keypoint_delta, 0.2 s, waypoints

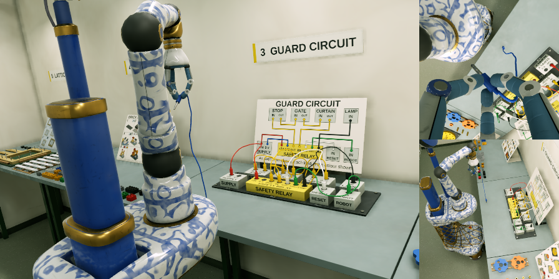R -117 116 1149, -1 100 -5, 55 5 83, 13, tips 0 -17 146, 12 4 146, -14 4 146. Base. Camera 1322, -3 24 97, 99 12 0

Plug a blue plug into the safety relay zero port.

R484518521509501513492499493t500501500i494500498m506499498 B500500500
